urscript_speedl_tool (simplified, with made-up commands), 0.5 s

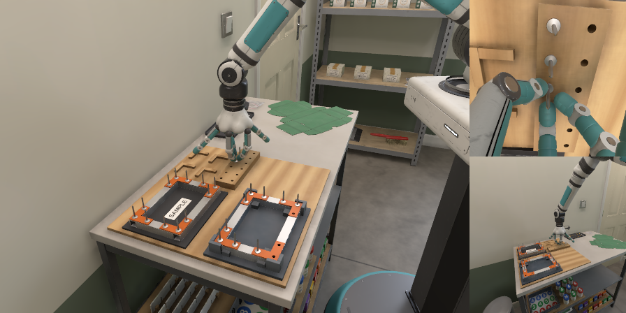R -12 509 900, 0 100 0, 28 0 -96, 12, tips 0 -14 146, 113 -36 129, 9 11 147, -9 11 147, -112 -37 130. Base. Camera 560, -1 50 87, 100 3 0

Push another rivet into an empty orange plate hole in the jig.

speedl(in_tool([-0.001, 0.002, 0.000, 0.00, 0.00, 0.00]), a=5)
rq_move(252)
set_thumb([0.000, 0.010, 0.000])
set_index([0.000, 0.000, 0.000])
set_middle([-0.010, -0.011, -0.002])
set_ring([0.007, -0.007, 0.001])
set_little([0.000, 0.000, 0.000])
set_base([0.000, 0.000, 0.000])
